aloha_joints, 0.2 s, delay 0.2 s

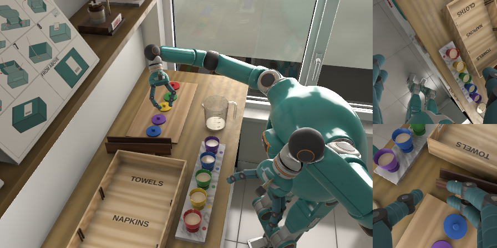R joints 67 77 -22 73 120 -103 19, 505 -351 212, -2 65 -76, 100 3 0, 31, tips 0 -25 146, 12 24 146, -12 24 146. L joints 124 93 -56 88 -68 111 -29, 440 367 438, 34 -17 -93, 40 -86 31, 126, tips 0 75 145, 12 -74 147, -12 -74 147. Torso joints 445. Base. Camera 722 814 1170, -19 -71 -67, -96 29 -3
[2.167, 1.631, -0.982, 1.531, -1.190, 1.940, -0.512, 1.00, 0.000, 0.075, 0.145, 0.012, -0.074, 0.147, -0.012, -0.074, 0.147, 1.172, 1.339, -0.388, 1.272, 2.092, -1.795, 0.332, 0.25, 0.000, -0.025, 0.146, 0.012, 0.024, 0.146, -0.012, 0.024, 0.146, 0.445, 0.000, 0.000, 0.000]

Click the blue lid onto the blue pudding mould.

[2.166, 1.631, -0.982, 1.531, -1.190, 1.940, -0.512, 1.00, 0.000, 0.075, 0.145, 0.012, -0.074, 0.147, -0.012, -0.074, 0.147, 1.220, 1.311, -0.489, 1.274, 1.888, -1.782, 0.319, 0.25, 0.000, -0.026, 0.145, 0.012, 0.024, 0.146, -0.012, 0.024, 0.146, 0.445, 0.000, 0.000, 0.000]
